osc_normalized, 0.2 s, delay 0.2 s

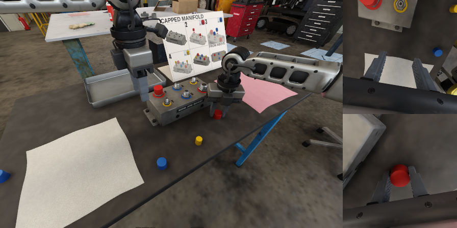R 492 -181 18, 0 0 -100, -9 -100 0, 32. L 427 85 168, 0 0 -100, -87 -50 0, 50. Base. Head 0 45. Camera 121 0 383, 71 0 -71, 0 -100 0

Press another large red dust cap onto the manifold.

[-0.001, -0.001, 0.193, 0.000, 0.000, 0.000, 0.59, 0.000, 0.000, 0.000, 0.000, 0.000, 0.000, 0.09, 0.000, 0.000, 0.000, 0.000, 0.000]
